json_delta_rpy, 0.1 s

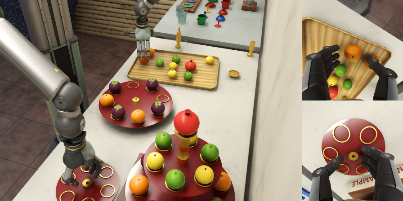R 603 -331 846, 0 0 -100, -5 100 0, 43, tips 0 -32 145, 23 29 146, 0 29 146, -23 29 146. L 198 322 866, 1 0 -100, -74 67 -1, 68, tips 0 43 145, 23 -41 147, 0 -42 147, -23 -42 147. Base. Camera 1129 -557 1585, -55 55 -63, 71 70 0

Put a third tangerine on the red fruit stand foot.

{"left": {"position": {"x": 1.1, "y": 2.3, "z": -8.2}}}
